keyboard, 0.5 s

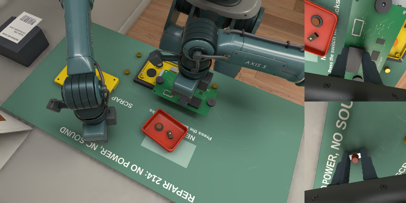R -126 589 230, 0 100 1, -9 0 100, 21. L 90 543 313, 1 100 0, 47 0 88, 27. Base. Camera 617, 0 88 48, 100 0 0

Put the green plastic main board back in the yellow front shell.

R> x21 L> a32 f1 w39 x27
